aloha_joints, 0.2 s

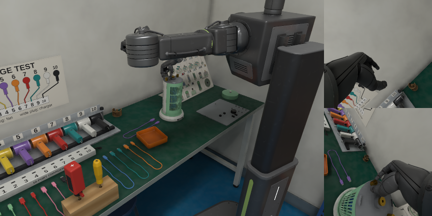R joints 88 -1 -114 74 63 -39 53, 537 150 1059, -1 0 -100, 74 67 -1, 10, tips 13 23 104, 13 53 105, 6 38 63, -9 34 57, -18 34 50. L joints 78 97 -84 130 33 -43 66, 487 387 1229, 42 4 -91, -90 -8 -42, 23, tips 13 -15 104, 13 -64 105, 6 -37 62, -8 -33 55, -18 -33 50. Torso joints 917. Base. Camera -588 836 1582, 76 -45 -48, -50 -87 2
[1.362, 1.687, -1.474, 2.270, 0.569, -0.748, 1.149, 0.29, 0.013, -0.015, 0.104, 0.013, -0.064, 0.105, 0.006, -0.037, 0.062, -0.008, -0.033, 0.055, -0.018, -0.033, 0.050, 1.528, -0.020, -1.984, 1.296, 1.105, -0.677, 0.917, 0.12, 0.013, 0.023, 0.104, 0.013, 0.053, 0.105, 0.006, 0.038, 0.063, -0.009, 0.034, 0.057, -0.018, 0.034, 0.050, 0.917, 0.000, 0.000, 0.000]

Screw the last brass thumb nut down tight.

[1.362, 1.686, -1.474, 2.270, 0.569, -0.749, 1.150, 0.29, 0.012, -0.015, 0.104, 0.013, -0.064, 0.105, 0.006, -0.037, 0.062, -0.008, -0.033, 0.055, -0.017, -0.032, 0.049, 1.528, -0.020, -1.984, 1.296, 1.106, -0.677, 0.916, 0.08, 0.002, 0.026, 0.104, 0.023, 0.050, 0.105, 0.006, 0.038, 0.063, -0.009, 0.034, 0.056, -0.018, 0.034, 0.050, 0.917, 0.000, 0.000, 0.000]
